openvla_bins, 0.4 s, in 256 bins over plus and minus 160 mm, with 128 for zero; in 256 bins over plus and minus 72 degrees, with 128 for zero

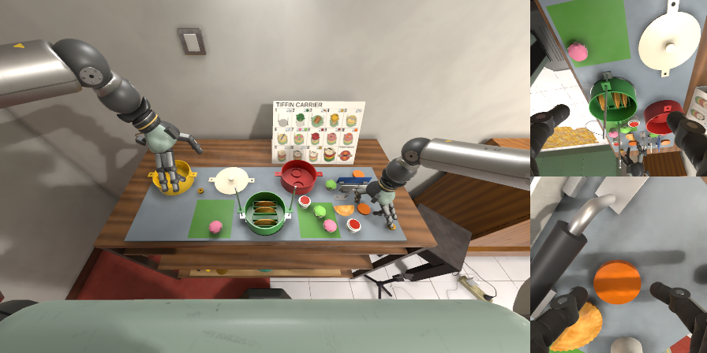R 417 122 738, -1 61 79, 70 56 -43, 61, tips 0 -40 145, 23 101 131, 0 39 146, -23 102 129. L -235 -41 564, 37 60 71, 24 -80 55, 95, tips 0 57 145, 23 -102 130, 0 -56 146, -23 -102 129. Base. Head 0 52. Camera 702, 0 -61 -79

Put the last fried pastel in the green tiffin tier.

128 133 134 128 128 128 123 128 128 128 128 128 128 128 128 128 128 128 128 128 128 128 128 128 128 194 128 128 128 128 128 128 128 128 128 128 128 128 128 128 128 128 128
